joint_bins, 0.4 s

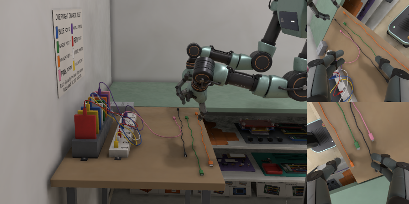R joints 11 -1 92 0 -101 17, 492 -222 962, 6 3 -100, 95 -29 4, 71, tips 0 -50 146, 12 37 140, -12 38 141. L joints 9 6 94 47 -94 -44, 490 120 1013, 11 -65 -75, -60 56 -57, 75, tips 0 51 146, 12 -41 147, -12 -40 147. Torso joints 908. Base. Camera 555 1409 1398, 7 -96 -27, -100 -7 1

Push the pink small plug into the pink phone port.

147 124 95 122 137 116 80 128 138 117 128 117 126 128 116 125 145 127 109 132 126 125 87 128 118 128 128 140 128 128 139 128 128 128 128 128
